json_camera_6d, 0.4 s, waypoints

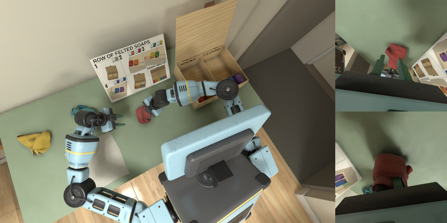R -129 4 1026, -49 34 80, 62 78 4, 10. L -245 50 916, 50 9 86, -27 -93 26, 36. Base. Camera 1868, 10 -30 -95
{"right": {"position": [-0.129, 0.004, 1.026], "rotation": [0.612, -0.524, 0.593, 0.625, 0.780, 0.045], "gripper": 0.010}, "left": {"position": [-0.245, 0.050, 0.916], "rotation": [-0.820, 0.365, 0.441, -0.273, -0.926, 0.260], "gripper": 0.036}, "base": [0.000, 0.000, 0.000]}

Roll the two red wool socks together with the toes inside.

{"right": {"position": [-0.131, 0.006, 1.029], "rotation": [0.611, -0.524, 0.593, 0.625, 0.780, 0.046], "gripper": 0.024}, "left": {"position": [-0.245, 0.050, 0.916], "rotation": [-0.821, 0.364, 0.440, -0.272, -0.927, 0.259], "gripper": 0.036}, "base": [0.000, 0.000, 0.000]}
